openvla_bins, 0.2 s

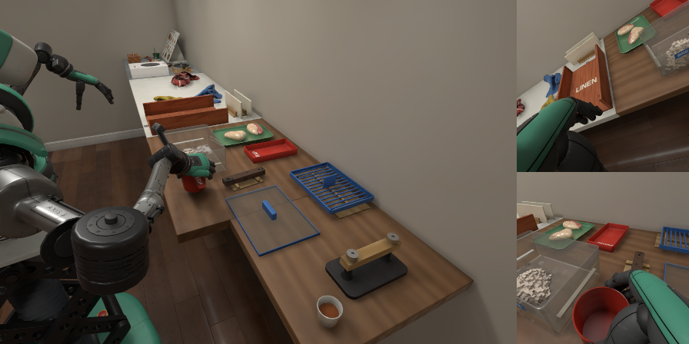R -214 -1 913, -33 40 86, 84 -29 46, 72, tips 16 4 125, 21 91 125, 4 91 125, -13 87 122, -27 88 109. L -638 -266 1099, 0 85 53, -76 34 -55, 96, tips 15 12 123, 21 -106 124, 4 -106 125, -13 -107 122, -28 -104 102. Base. Camera 560, 0 -85 -53

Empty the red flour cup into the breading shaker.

128 134 132 128 126 129 151 127 126 128 128 128 128 128 128 128 128 128 128 128 128 128 128 128 128 128 128 128 255 128 128 128 128 128 128 128 128 128 128 128 128 128 128 128 128 128 128
